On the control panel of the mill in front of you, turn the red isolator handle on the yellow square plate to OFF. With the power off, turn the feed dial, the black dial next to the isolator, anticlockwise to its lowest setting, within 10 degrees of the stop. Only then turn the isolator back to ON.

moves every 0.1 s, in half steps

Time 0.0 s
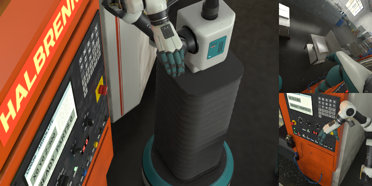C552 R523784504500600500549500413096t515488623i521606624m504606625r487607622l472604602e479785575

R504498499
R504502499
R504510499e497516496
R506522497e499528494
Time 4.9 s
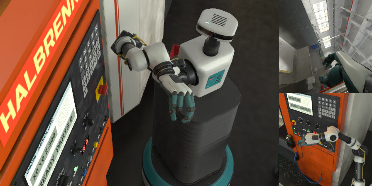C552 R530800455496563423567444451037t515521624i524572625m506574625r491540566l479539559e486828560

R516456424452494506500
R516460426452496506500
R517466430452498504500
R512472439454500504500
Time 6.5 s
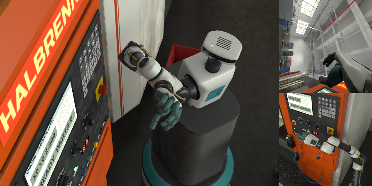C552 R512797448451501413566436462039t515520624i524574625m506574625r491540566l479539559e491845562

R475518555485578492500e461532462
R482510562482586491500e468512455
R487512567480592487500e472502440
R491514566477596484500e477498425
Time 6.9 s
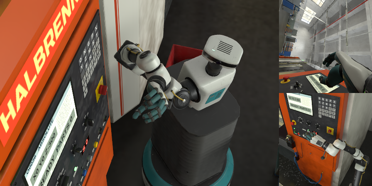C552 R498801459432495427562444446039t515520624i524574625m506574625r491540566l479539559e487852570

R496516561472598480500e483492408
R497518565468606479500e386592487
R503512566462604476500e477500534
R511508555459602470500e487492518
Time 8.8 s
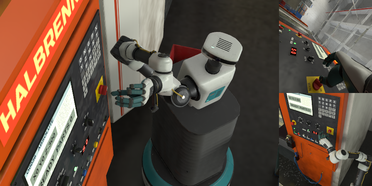C552 R479808482405476480529456415039t515520624i524574625m506574625r491540566l479539559e483854578

R499496508499506508500
R498494514499512516500
R493492517502516522500
R487492516504518522500
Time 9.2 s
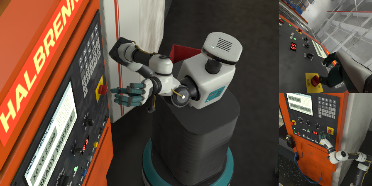C552 R478807485407466487527459413039t515520624i524574625m506574625r491540566l479539559e480857578

R482496513505518517500
R480498512506518513500
R483498509508516509500
R487496506505512503500
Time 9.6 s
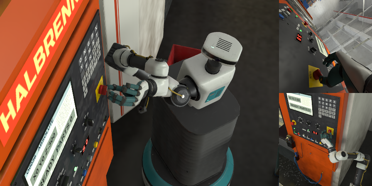C552 R474807487410457496520465408039t515520624i524574625m506574625r491540566l479539559e476861575

R492496503502506502500
R500498502
hold
hold
hold
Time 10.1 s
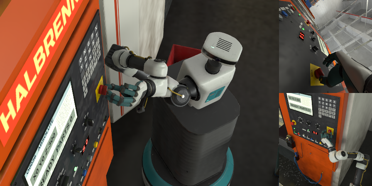C552 R473807487410456498518467407039t515520624i524574625m506574625r491540566l479539559e475862574

hold
R502494502
R505492503
hold
hold
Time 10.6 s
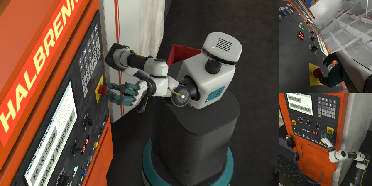C552 R473806488410456498518467407039t515520624i524574625m506574625r491540566l479539559e476861575

hold
R500496498504500499500
R499492496506500501500
R499490496508500501500
R501488494510500500500
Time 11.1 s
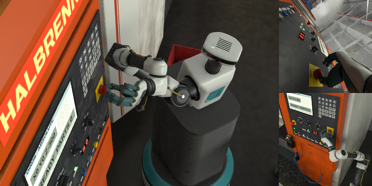C552 R472805486410456497518470406039t515519625i524574625m506574625r491540566l479539559e477860575

R501488492512500500500t500501500
R499490492514500502500
R498494490521498503500t499503500
R496496490529498503500t499504499
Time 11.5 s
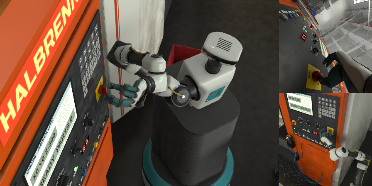C552 R472804484410456492518482403041t515517625i524574625m506574625r491540566l479539559e478858576

R499498492531496503500t500505499
R499500492529494505500
R501502494523492504500t501506500
R501504494517494503500
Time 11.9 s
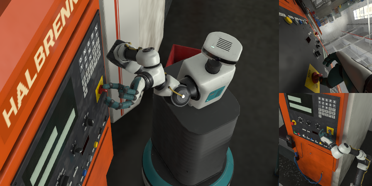C552 R471805482412457479522502402040t514518624i524574625m506574625r491540566l479539559e478859577

R501502496511496502500t502506500
hold
Rt502506499
Rt503506499
R504498497
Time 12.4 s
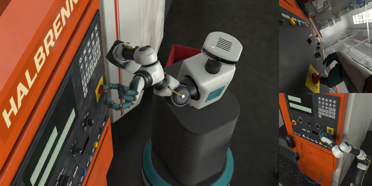C552 R471805482413457476523507403039t514519624i524574625m506574625r491540566l479539559e478859577

R508494501497498505500t503506499
R517490505493496509500
R524490498493496509500t503506499
R526490486495496509500t502504500
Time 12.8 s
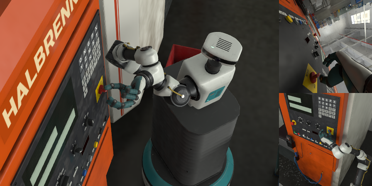C552 R474804482416452476525505403034t516524624i524574625m506574625r491540566l479539559e478859578

R515494457499498506500t500500501
R499498431t499496501
R483504412504502499500t498495500
R475508411506504497500
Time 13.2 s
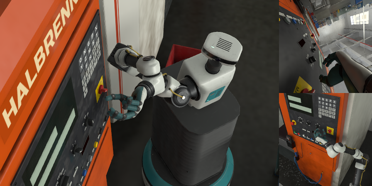C552 R474804468417450475525506403036t516522624i524574625m506574625r491540566l479539559e480856569

R469508422507504495500t499498500
R467506439509504492500
R468500465511506490500
R474496488511506490500
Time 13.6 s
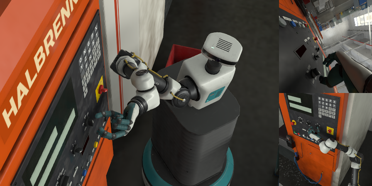C552 R466806454413457476521511403038t515520624i524574625m506574625r491540566l479539559e484852558

R486494500507504493500
hold
hold
hold
hold
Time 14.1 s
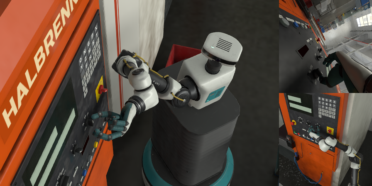C552 R464806454411460476520514403038t515520624i524574625m506574625r491540566l479539559e485851557

hold
R499498504
hold
hold
hold
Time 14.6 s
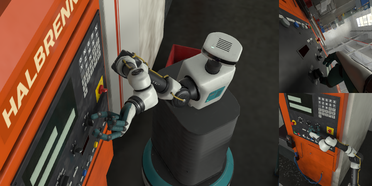C552 R464806454411460476520514403038t515520624i524574625m506574625r491540566l479539559e485852557

R500494502506502497500
R500494498512502496500
R499494494513502496500
R499496492513502494500
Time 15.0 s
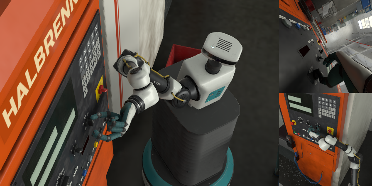C552 R463806453410464475519520404039t515520624i524574625m506574625r491540566l479539559e488850556

R499498492515500493500
R498500490517500493500t500502500
R497500492521500492500
R497502494527498491500t501504500
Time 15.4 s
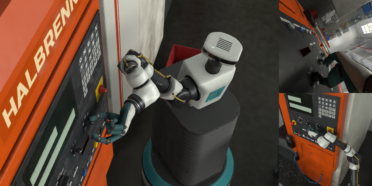C552 R463807451408473471520531407041t514517625i524574625m506574625r491540566l479539559e492847553

R499502496525494492500t501505500
R500502498517492495500
R500502498510494498500t502506499
hold
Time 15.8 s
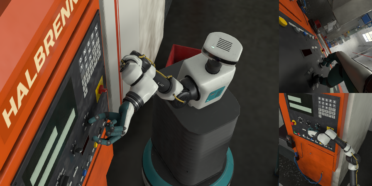C552 R463808450409480464525543413041t514518625i524574625m506574625r491540566l479539559e494846550

Rt502507499
hold
hold
R504494501492498503500t503508499
R509488505485494507500
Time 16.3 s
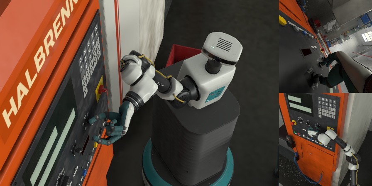C552 R463807450409477464525541412038t515520624i524574625m506574625r491540566l479539559e493847551

R521490503477492510500
R536494506474492512500
R542498536472492513500t501503500
R540498572471494511500t499497501
